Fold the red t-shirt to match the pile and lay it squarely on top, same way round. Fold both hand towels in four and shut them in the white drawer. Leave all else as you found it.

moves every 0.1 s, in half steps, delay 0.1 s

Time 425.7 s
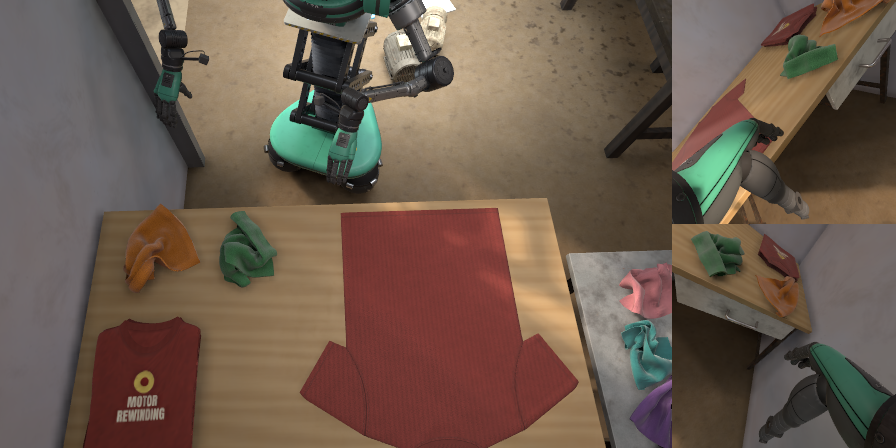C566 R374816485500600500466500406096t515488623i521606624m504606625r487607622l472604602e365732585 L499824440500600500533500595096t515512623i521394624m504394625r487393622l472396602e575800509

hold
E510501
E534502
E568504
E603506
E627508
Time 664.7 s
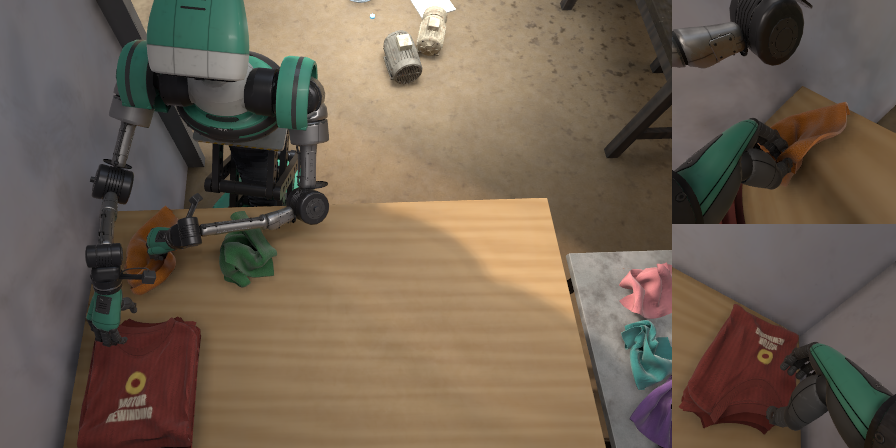C566 R370796310500600500477500403057t515511624i521583626m504583625r487583622l473586610e347787403 L380816370493600501599507486000t517454621i521438625m504441625r487445622l473443609e478800394

L501422496501490506500e511466474
L503424496499488506500e517460472
L507424493499486506500m500509496r500501500
L509424493501486508500l500501500
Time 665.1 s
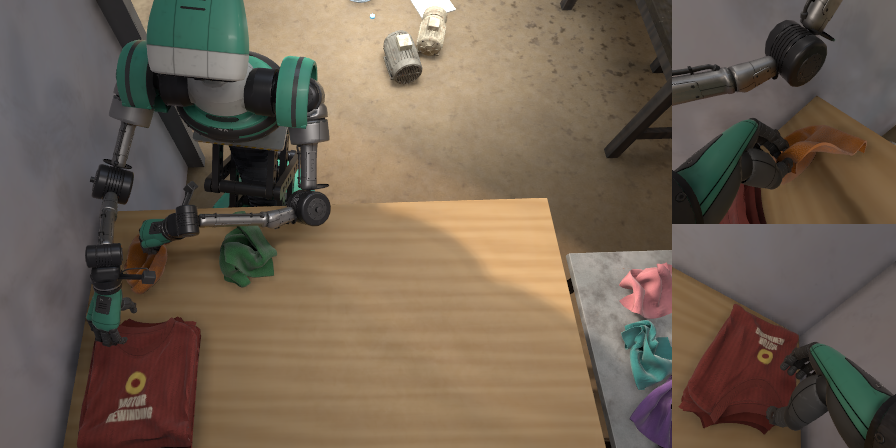C566 R370796310500600500477500403057t515511624i521583626m504583625r487583622l473586610e347787403 L381801368489599500599511494000t517454621i523438626m504441625r487445622l473443609e480794389

L511424493501488508500
L511426493501488506500
L513424490499488506500t502478489
L513424490501488506500
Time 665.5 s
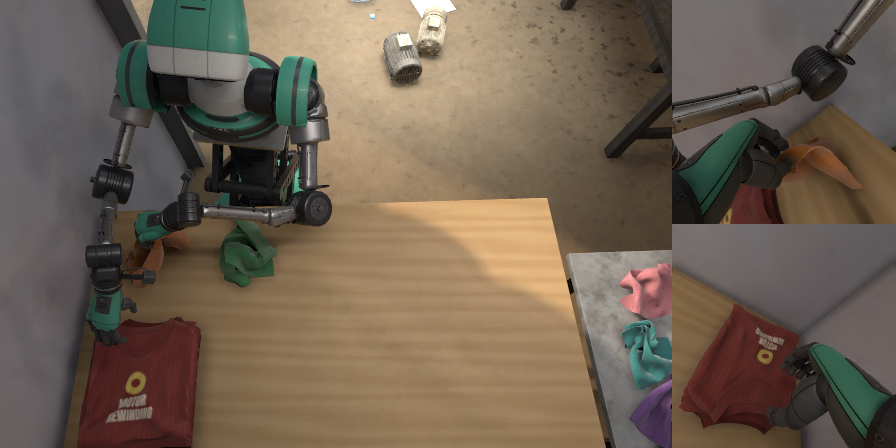C566 R370796310500600500477500403057t515511624i521583626m504583625r487583622l473586610e347787403 L383786367484599499599516503000t517454621i523438626m504441625r487446622l473444609e480789386

L515424490501490506500
L515426490501490506500
L515426488499488506500
L517426488499486506500
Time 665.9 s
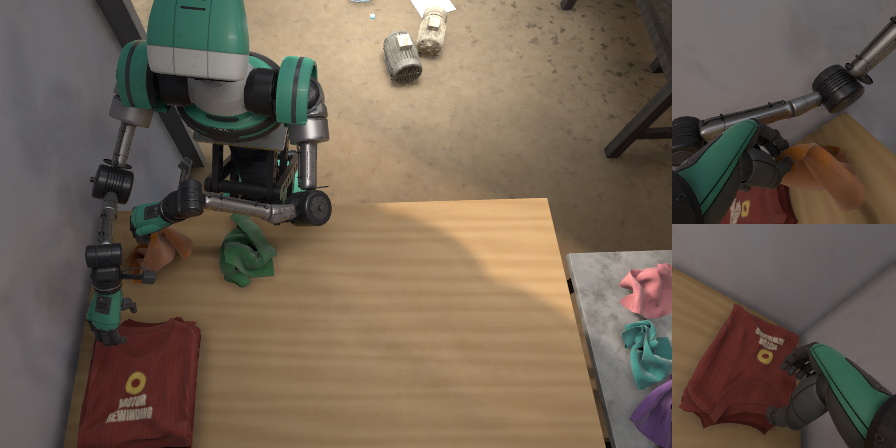C566 R370796310500600500477500403057t515511624i521583626m504583625r487583622l473586610e347787403 L386771364480598498597521510000t517454621i523438626m504441625r487446622l473444609e480783383

L519426488497486506500
L523428489497484506500
L525428487497484506500i497520493
L526428486499484508500
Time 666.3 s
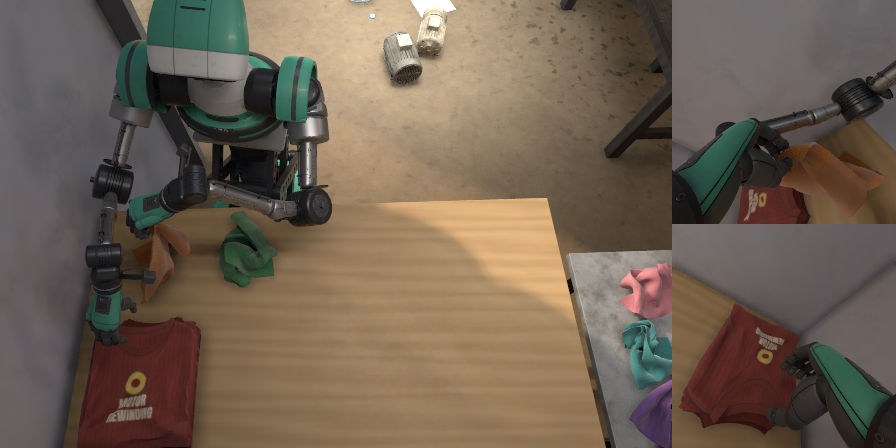C566 R370796310500600500477500403057t515511624i521583626m504583625r487583622l473586610e347787403 L390754361475597493594526521000t517454621i522438626m503441625r487446622l473444609e481776381

L528430484499486508500m501509496
L530432484499486506500i498520492r500501500l500501500
L532432484497486506500
L532432484497486506500t503478488
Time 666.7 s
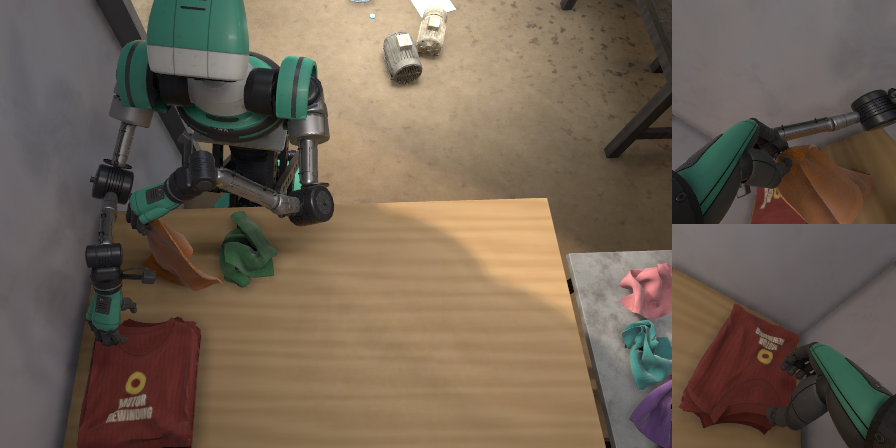C566 R370796310500600500477500403057t515511624i521583626m504583625r487583622l473586610e347787403 L395742358471595490591530529000t516454621i521439626m504441625r487447622l473445609e483769379

L534432483497486506500
L534434483499486506500
L534434483499486506500
L534436483499486506500
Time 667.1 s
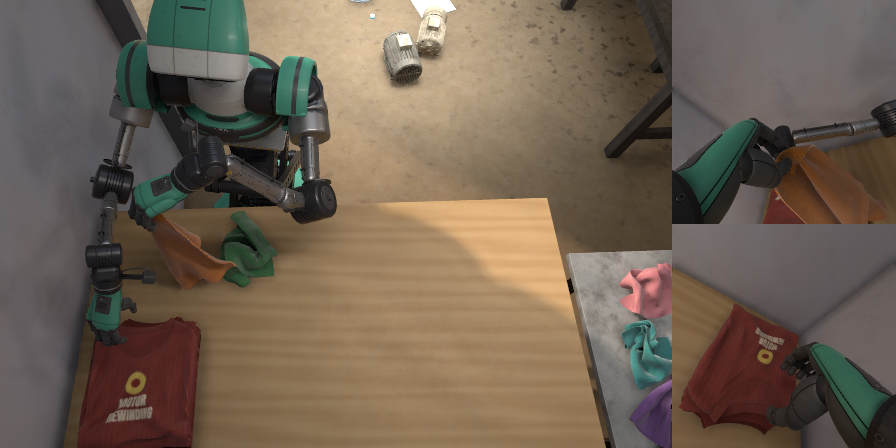C566 R370796310500600500477500403057t515511624i521583626m504583625r487583622l473586610e347787403 L402729354468594486586535537000t516454621i521439626m504441625r487447622l473445609e484762378

L528446486497490504500
L521460489499492504500
L511478494
Lm501510496
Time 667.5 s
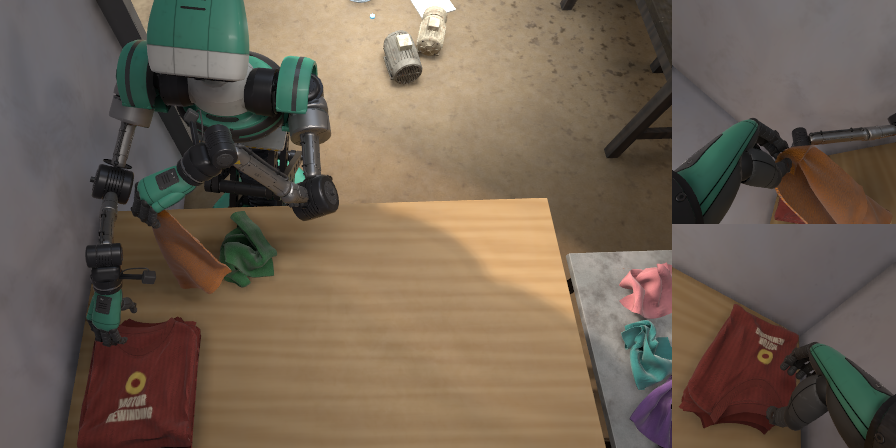C566 R370796310500600500477500403057t515511624i521583626m504583625r487583622l473586610e347787403 L406721352466593484583537542000t516454621i521439626m504441625r487447622l473445609e486757378

hold
hold
hold
hold
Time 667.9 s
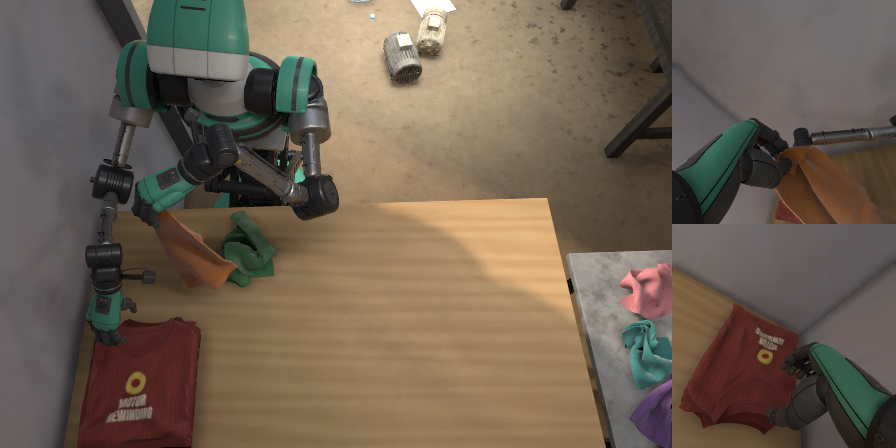C566 R370796310500600500477500403057t515511624i521583626m504583625r487583622l473586610e347787403 L407721352466593484583537542000t516454621i521439626m504441626r487447622l473445609e486757378

hold
hold
hold
hold
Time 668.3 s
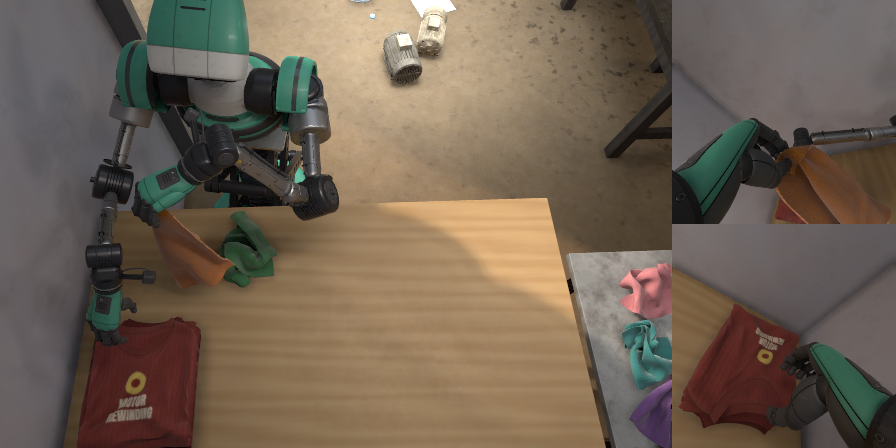C566 R370796310500600500477500403057t515511624i521583626m504583625r487583622l473586610e347787403 L406721352466593484583537542000t516454621i521439626m504441626r487447622l473445609e486757378

hold
hold
hold
hold
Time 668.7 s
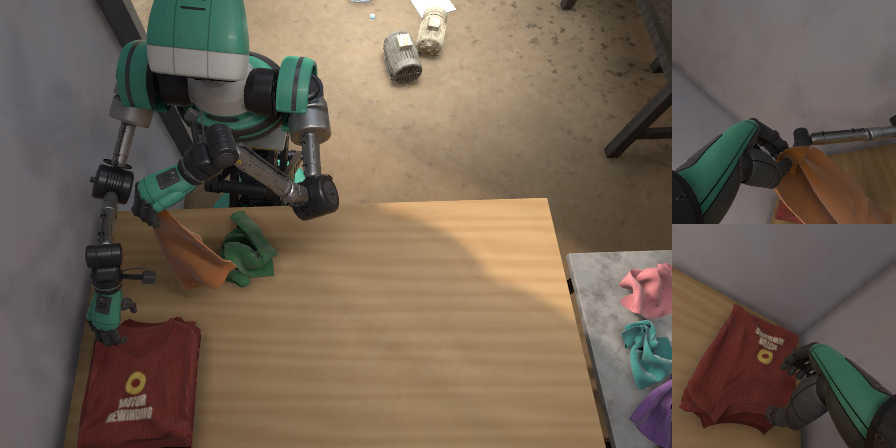C566 R370796310500600500477500403057t515511624i521583626m504583625r487583622l473586610e347787403 L406721352466593484583537542000t516454621i521439626m504441626r487447622l473445609e486757378

hold
hold
hold
hold
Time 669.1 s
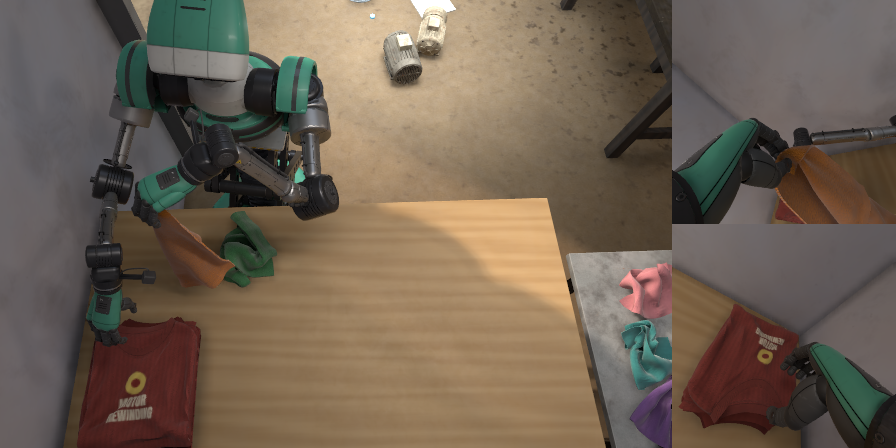C566 R370796310500600500477500403057t515511624i521583626m504583625r487583622l473586610e347787403 L406721352466593484583537542000t516454621i521439626m504441626r487447622l473445609e486757378

hold
hold
hold
hold
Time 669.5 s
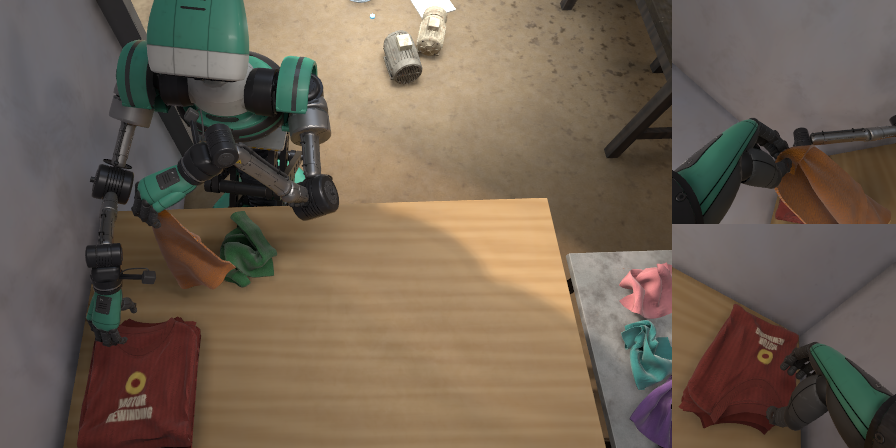C566 R370796310500600500477500403057t515511624i521583626m504583625r487583622l473586610e347787403 L406721352466593484583537542000t516454621i521439626m504441626r487447622l473445609e486757378

hold
hold
hold
hold
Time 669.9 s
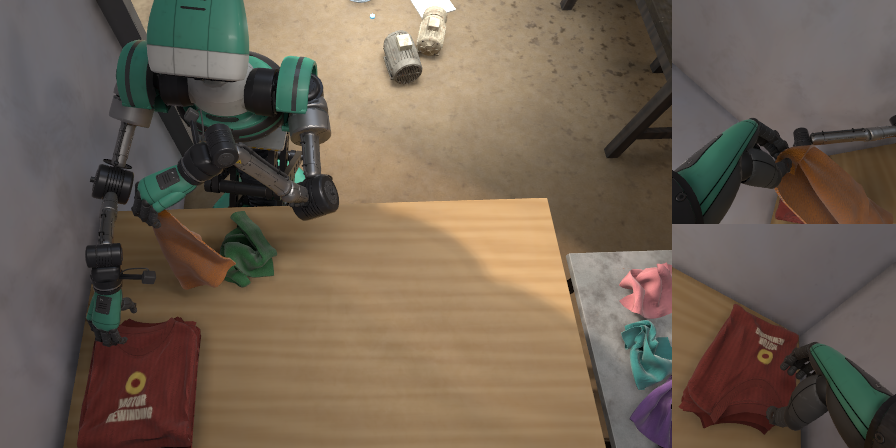C566 R370796310500600500477500403057t515511624i521583626m504583625r487583622l473586610e347787403 L406721352466593484583537542000t516454621i521439626m504441626r487447622l473445609e486757378

hold
hold
hold
hold
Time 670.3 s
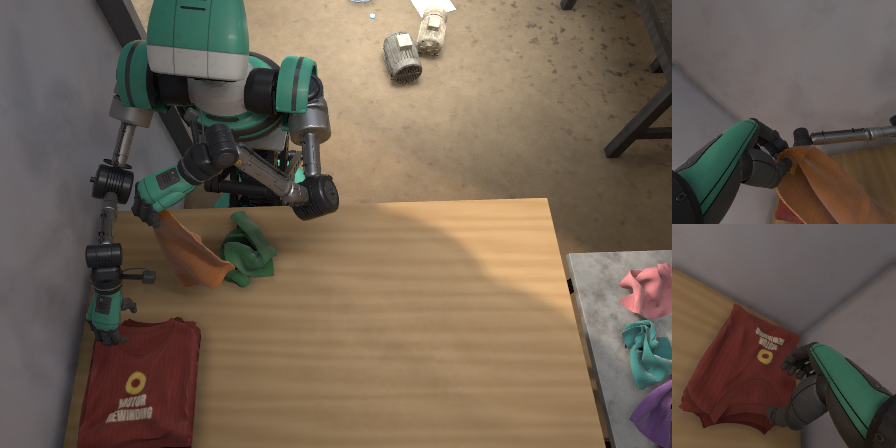C566 R370796310500600500477500403057t515511624i521583626m504583625r487583622l473586610e347787403 L406721352466593484583537542000t516454621i521439626m504441626r487447622l473445609e486757378

hold
hold
hold
hold
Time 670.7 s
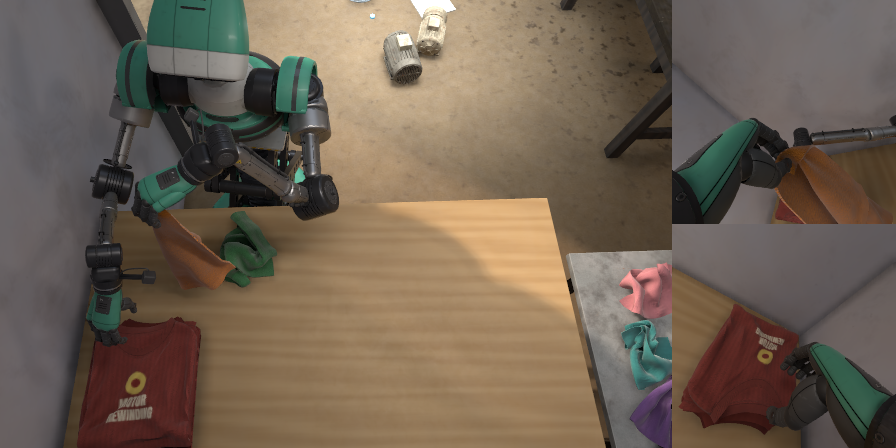C566 R370796310500600500477500403057t515511624i521583626m504583625r487583622l473586610e347787403 L406721352466593484583537542000t516454621i521439626m504441626r487447622l473445609e486757378

hold
hold
hold
hold
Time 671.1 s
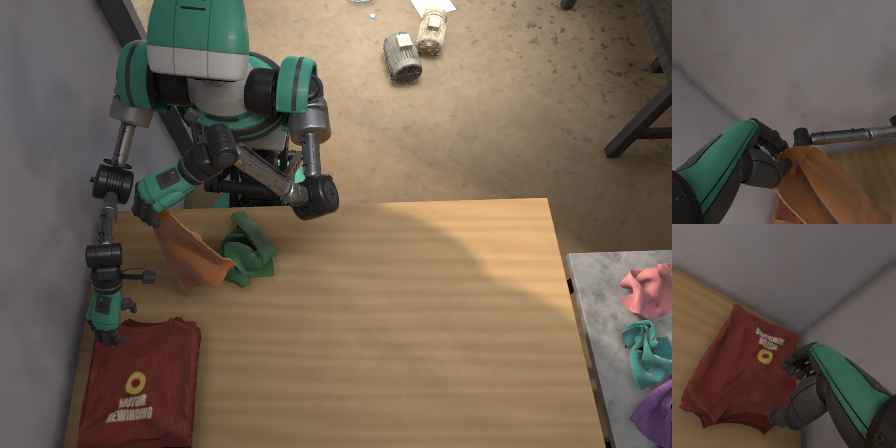C566 R370796310500600500477500403057t515511624i521583626m504583625r487583622l473586610e347787403 L406721352466593484583537542000t516454621i521439626m504441626r487447622l473445609e486757378

hold
hold
hold
hold
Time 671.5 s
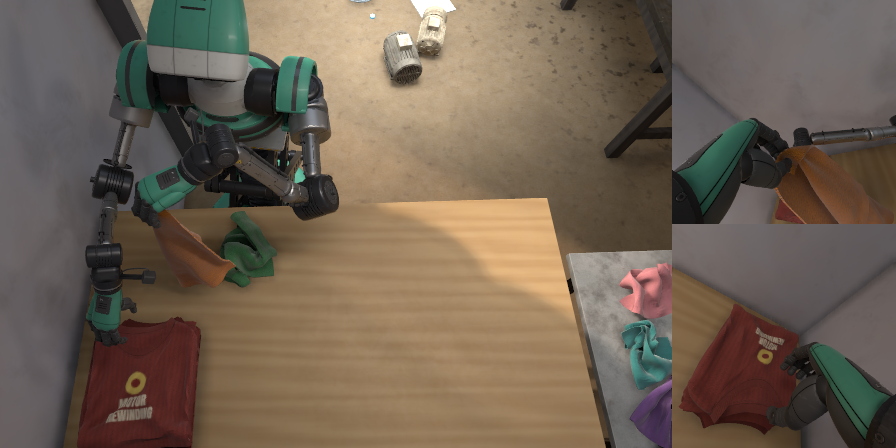C566 R370796310500600500477500403057t515511624i521583626m504583625r487583622l473586610e347787403 L406721352466593484583537542000t516454621i521439626m504441626r487447622l473445609e486757378

B499502500
B498507501
L500500502 B497514503
B495521505
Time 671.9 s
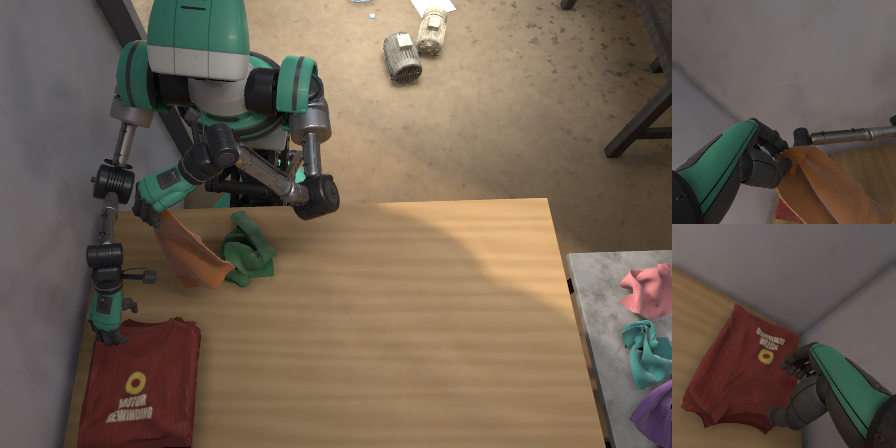C566 R372796310501600500477500403057t515511624i521583626m504583625r487583622l473586610e350787403 L408721352467593484583537542000t516454621i521439626m504441626r487447622l473445609e488757379

B493528506
B492534506
B491539507
B490544509
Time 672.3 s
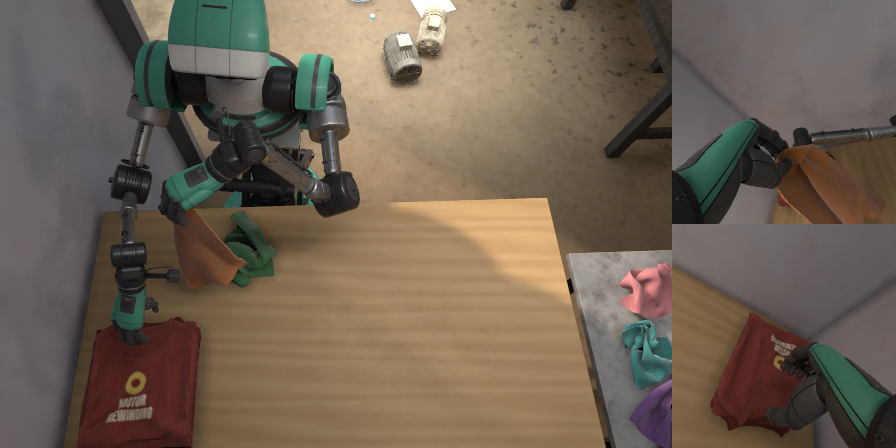C566 R389796311501600500479500402057t515511624i521583626m504583625r487583622l473586610e364787403 L424721353467593483582537543000t516454621i521439626m504441626r487447622l473445609e503757381

B488549510
B487553510
B486556511
B485559512
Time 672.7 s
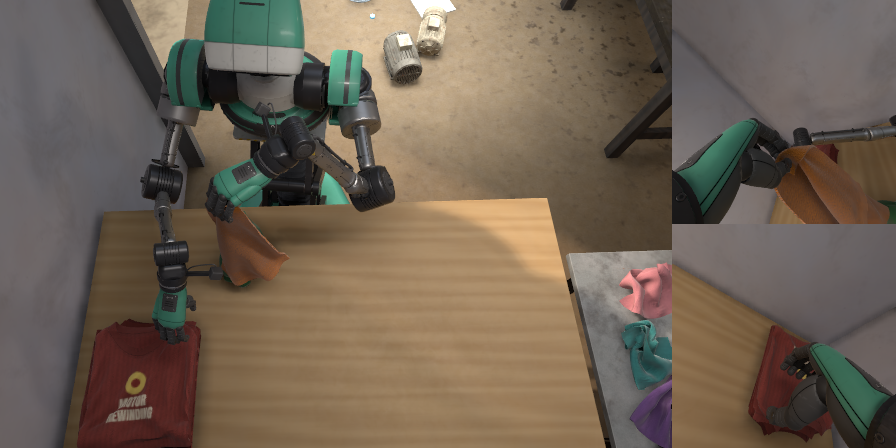C566 R415796312501600500481500402057t515511624i521583626m504583625r487583622l473586610e387787404 L448721356467593482581537546000t516454621i521439626m504441626r487447622l473445609e526757386

B485561512
B485562512
B485562512
B484562513
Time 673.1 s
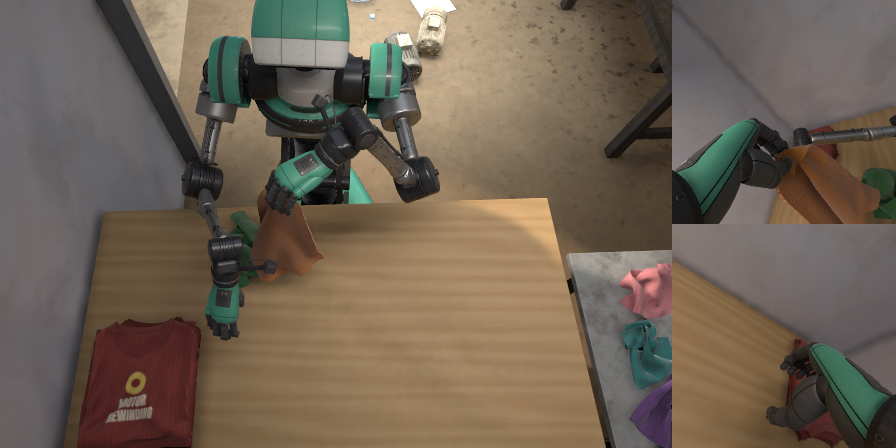C566 R449796315500600500485500401057t515511624i521583626m504583625r487583622l473586610e415787406 L481721360468593481579537549000t516454621i521439626m504441626r487447622l473445609e554757392

B485561512
B485560512
B486558511
B486555511
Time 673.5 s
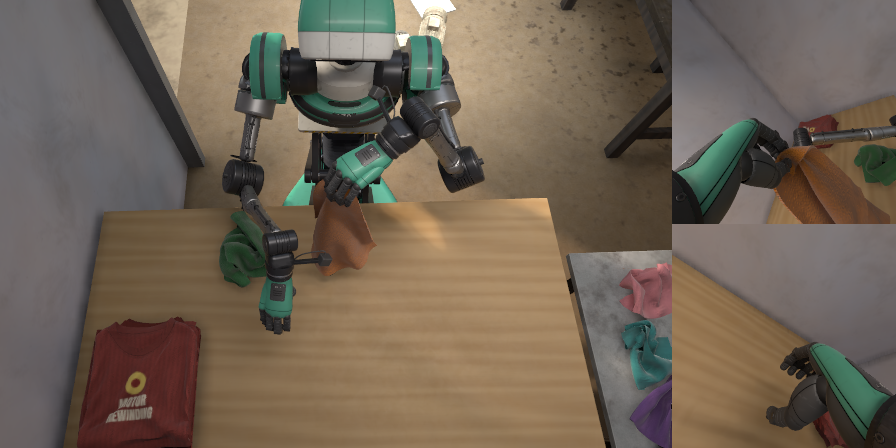C566 R475796319500600500488500401057t515511624i521583626m504583625r487583622l473586610e441787408 L506721365468593480578537551000t516454621i521439626m504441626r487447622l473445609e581757400

B488550510
B489546509
B490541508
B491536507
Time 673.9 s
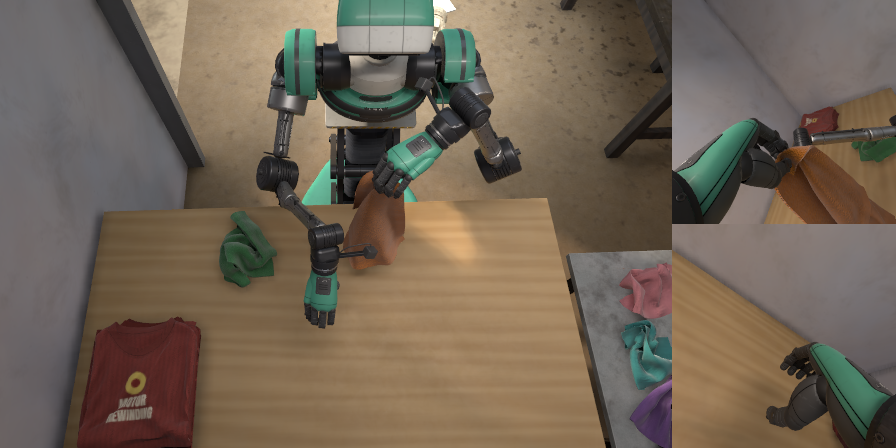C566 R498796322500600500491500400057t515511624i521583626m504583625r487583622l473586610e462787411 L528721369469593479576538553000t515454621i521439626m504441626r487447622l473445609e602757406

B493529506
B495523505
B496517504
B497511502
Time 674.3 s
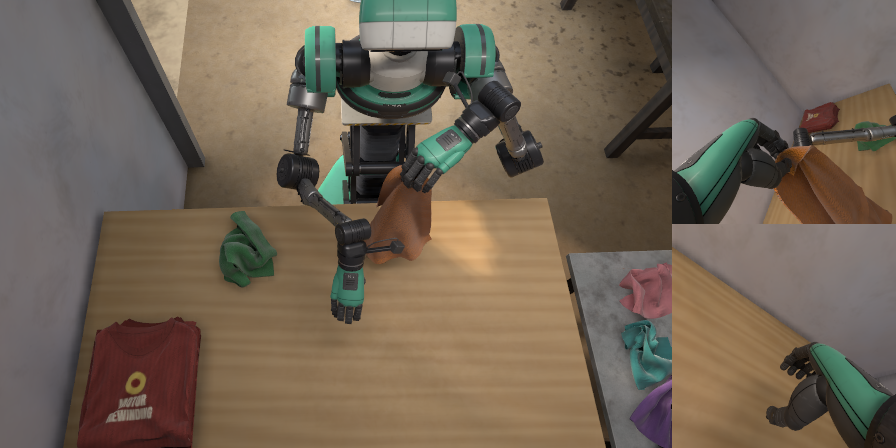C566 R511796324500600500492500400057t515511624i521583626m504583625r487583622l473586610e473787412 L540721372469593479575538554000t515454621i521439626m504441626r487447622l473445609e614757410

hold
hold
hold
hold
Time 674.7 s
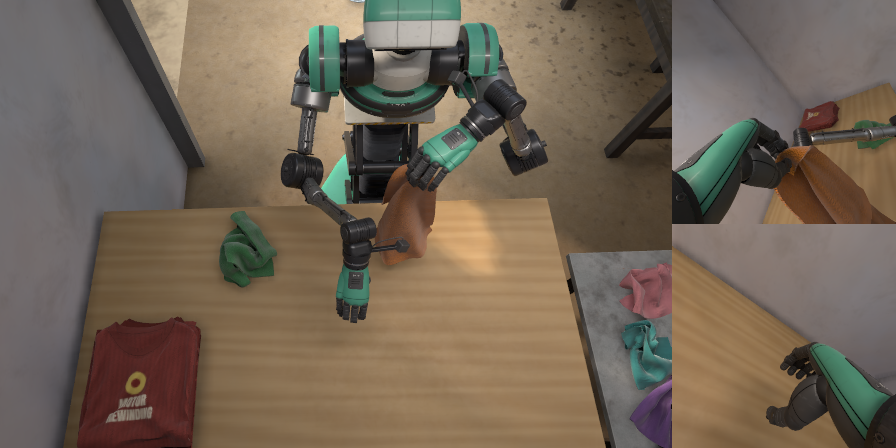C566 R511796325500600500492500400057t515511624i521583626m504583625r487583622l473586610e475787413 L540721372469593479575537554000t515454621i521439626m504441626r487447622l473445609e615757410

hold
hold
hold
hold
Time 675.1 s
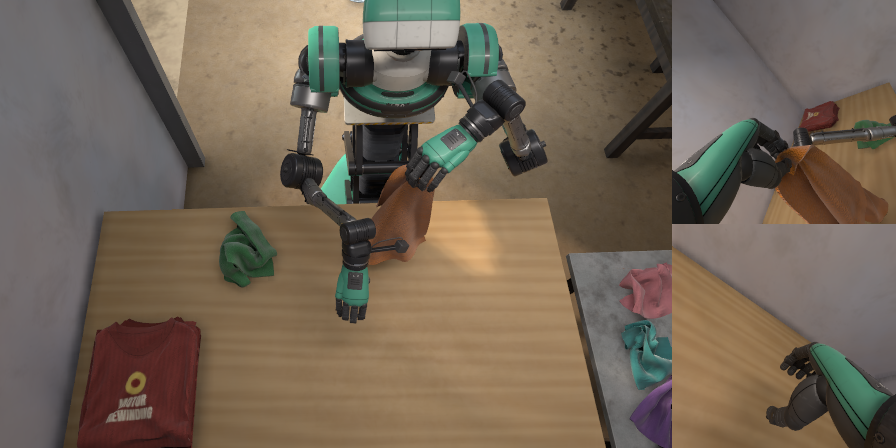C566 R512796325500600500492500400057t515511624i521583626m504583625r487583622l473586610e475787413 L541721372469593479575537554000t515454621i521439626m504441626r487447622l473445609e615757410

hold
hold
hold
hold
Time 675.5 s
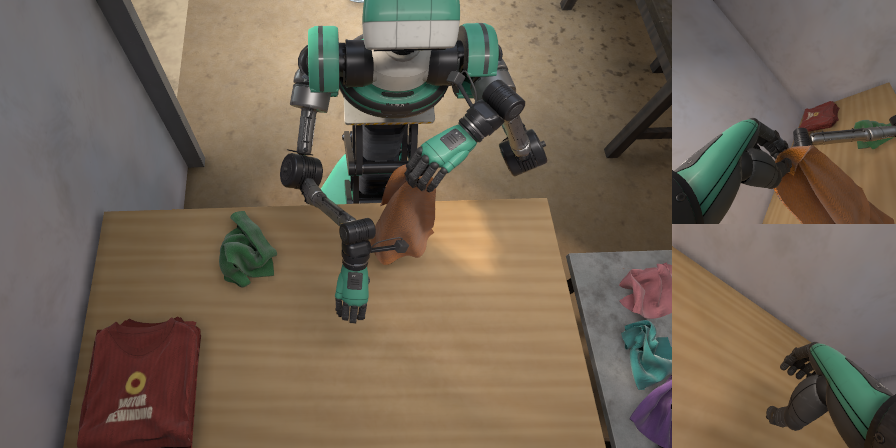C566 R512796325500600500492500400057t515511624i521583626m504583625r487583622l473586610e475787413 L541721372469593479575537554000t515454621i521439626m504441626r487447622l473445609e615757410

hold
hold
hold
hold
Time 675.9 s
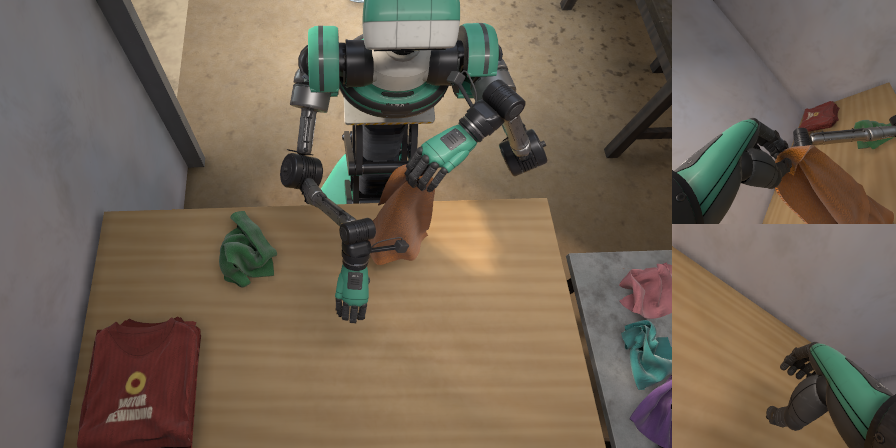C566 R512796325500600500492500400057t515511624i521583626m504583625r487583622l473586610e475787413 L541721372469593479575537554000t515454621i521439626m504441626r487447622l473445609e615757410

hold
hold
hold
hold
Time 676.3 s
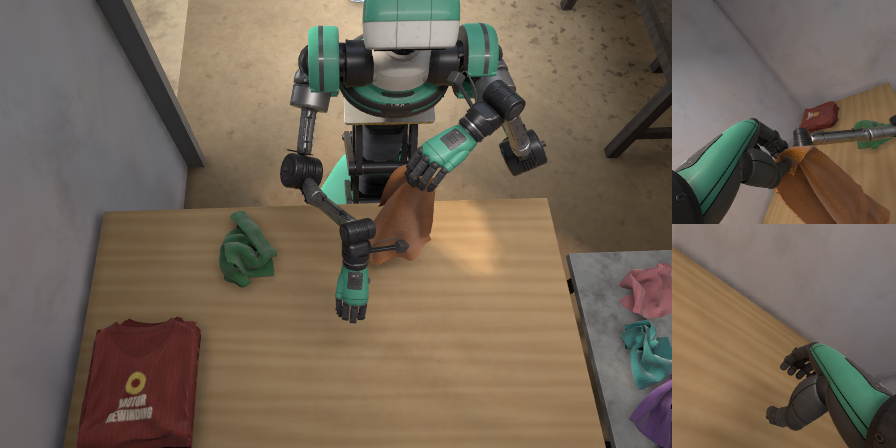C566 R512796325500600500492500400057t515511624i521583626m504583625r487583622l473586610e475787413 L541721372469593479575537554000t515454621i521439626m504441626r487447622l473445609e615757410

hold
hold
hold
hold
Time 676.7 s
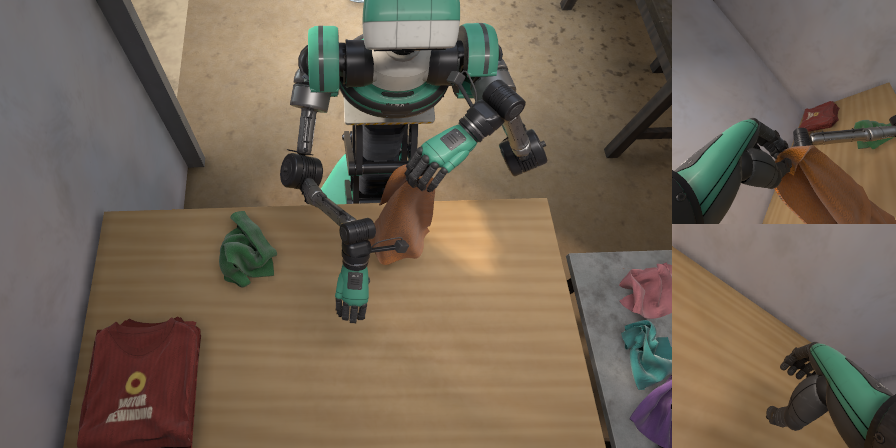C566 R512796325500600500492500400057t515511624i521583626m504583625r487583622l473586610e475787413 L541721372469593479575537554000t515454621i521439626m504441626r487447622l473445609e615757410

hold
hold
hold
hold
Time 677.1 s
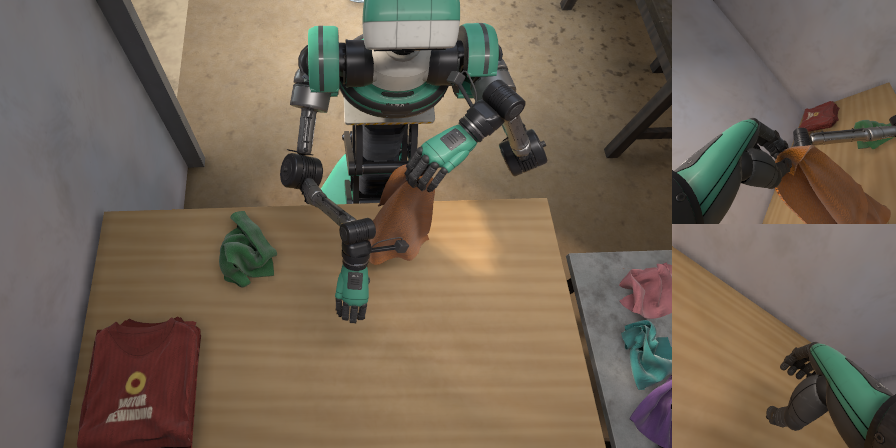C566 R512796325500600500492500400057t515511624i521583626m504583625r487583622l473586610e475787413 L541721372469593479575537554000t515454621i521439626m504441626r487447622l473445609e615757410

hold
hold
hold
hold
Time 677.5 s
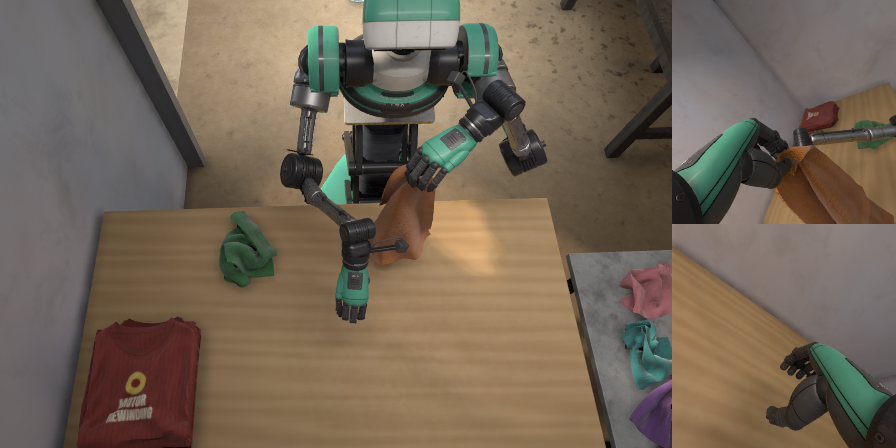C566 R512796325500600500492500400057t515511624i521583626m504583625r487583622l473586610e475787413 L541721372469593479575537554000t515454621i521439626m504441626r487447622l473445609e615757410

hold
hold
hold
hold
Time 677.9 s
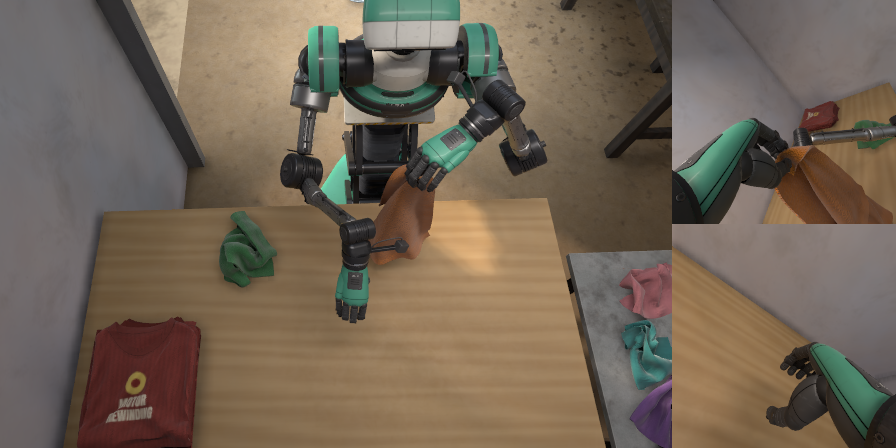C566 R512796325500600500492500400057t515511624i521583626m504583625r487583622l473586610e475787413 L541721372469593479575537554000t515454621i521439626m504441626r487447622l473445609e615757410

hold
hold
hold
hold
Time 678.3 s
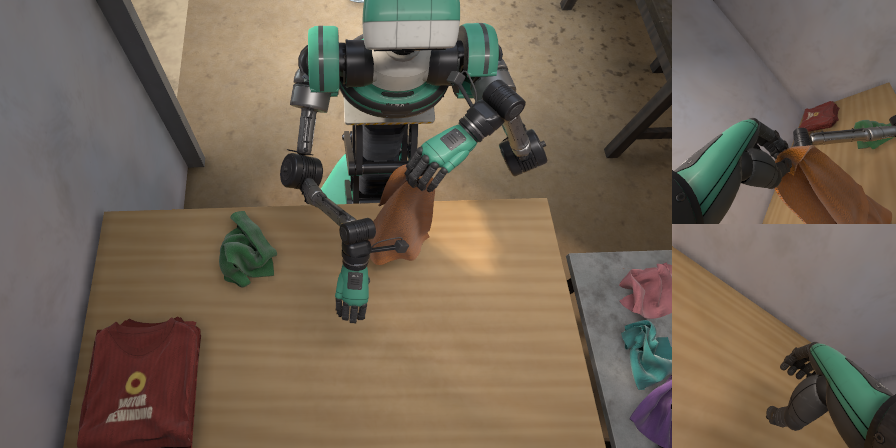C566 R512796325500600500492500400057t515511624i521583626m504583625r487583622l473586610e475787413 L541721372469593479575537554000t515454621i521439626m504441626r487447622l473445609e615757410

hold
hold
hold
R484494506500498492500
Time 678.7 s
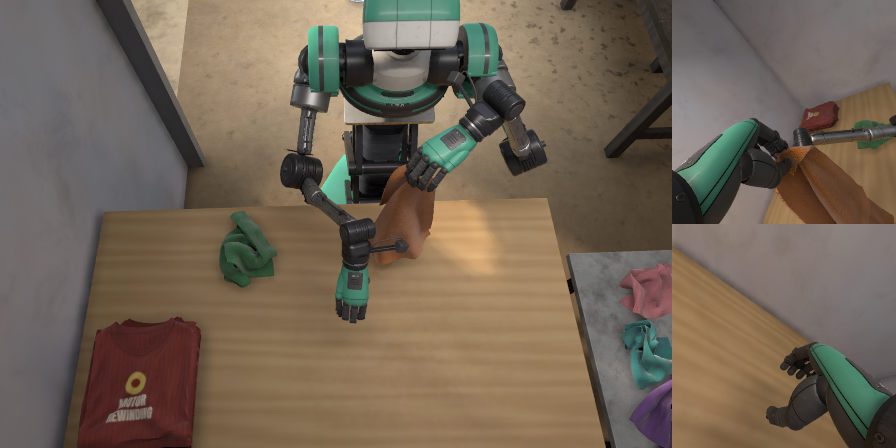C566 R512796325500600500492500400057t515511624i521583626m504583625r487583622l473586610e475787413 L541721372469593479575537554000t515454621i521439626m504441626r487447622l473445609e615757410

R468488513500498484500t500501500i500499500m500499500r500499500l500499500
R445482522499496474500
R437478532499494466500t500501500i500500499
R433474538499494462500i500499500l500499500
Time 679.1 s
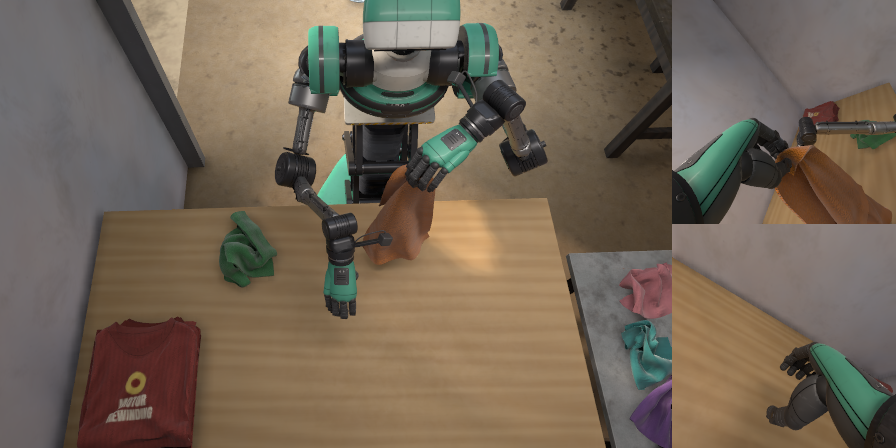C566 R503793329517599499495500400056t515512624i521582625m504582625r487583622l473585610e467792417 L541721372469593479575537554000t515454621i521439626m504441626r487447622l473445609e615757410

R443472542499494462500r500499500
R453472547499492462500t500505500i500497501m500498500
R461474549499492462500t500502500i500498500r500499500
R468474551501492462500t500505500i500497500r500499500l500499500
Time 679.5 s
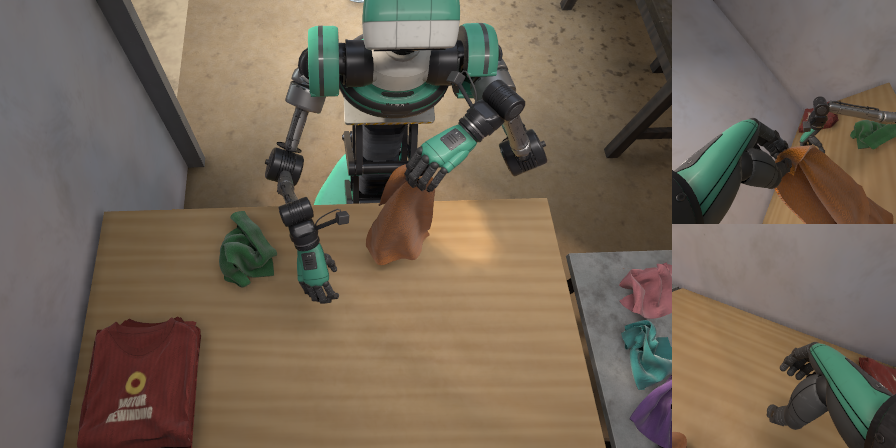C566 R494787337542591499499500400051t515514625i521580626m504581625r487582622l473584610e460798424 L541721372469593479575537554000t515454621i521439626m504441626r487447622l473445609e615757410

R478474553501494462500t500499500i500500499r500499500
R489476550501496462500t500499500
R497478546501498462500i500501500r500499500l500499500
R501480546501498460500
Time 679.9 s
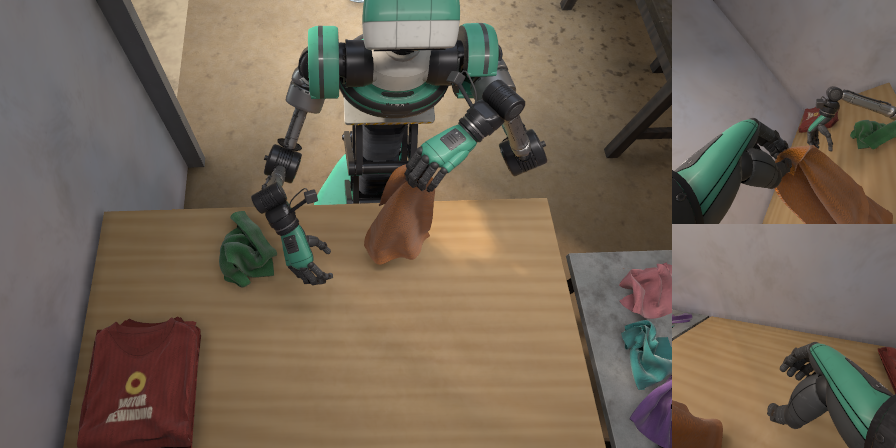C566 R492782347564577500501499400051t515514625i521580625m504580625r487581622l473582610e460805430 L541721372469593479575537554000t515454621i521439626m504441626r487447622l473445609e615757410

R503480548501498460500t500501500r500499500
R507482550503498460500i500499500m500499500
R510480552503498462500i500499500r500499500
R514480554501498462500i500499500m500499500
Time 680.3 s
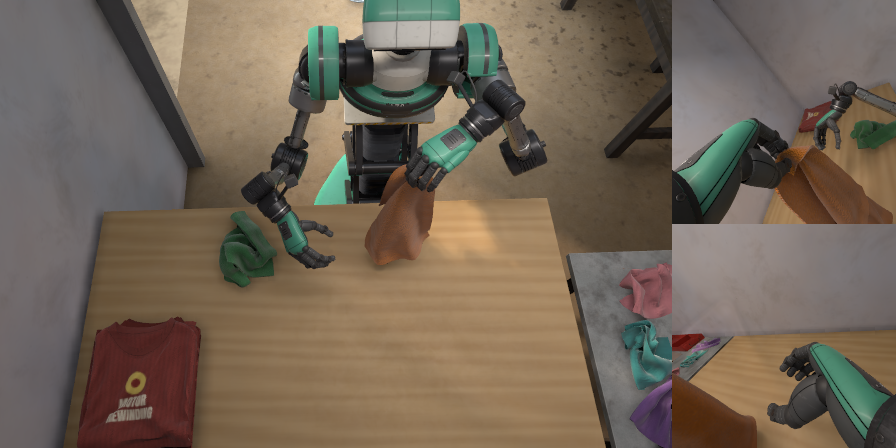C566 R494777357583556501502500400050t515515625i521579625m504580625r487580622l473582610e465812437 L541721372469593479575537554000t515454621i521439626m504441626r487447622l473445609e615757410

R516480557501498462500r500499500l500499500e515536548
R522480561501498460500i500499500m500499500e506536556
R524480563501498460500r500499500e498534566
R530480565501498460500t500501500i500499500e500532572
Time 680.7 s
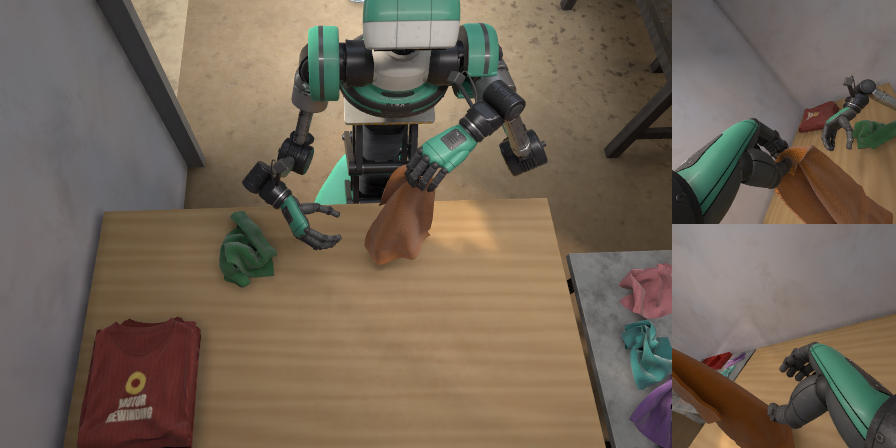C566 R499772369595532501502500400049t515515625i521579625m504579625r487579622l473581610e468819447 L541721372469593479575537554000t515454621i521439626m504441626r487447622l473445609e615757410

R532478563501498462500e496528578
R530482553501498468500e496520570
R525486541501498476500e492514554
R515492522502500486500e495506532
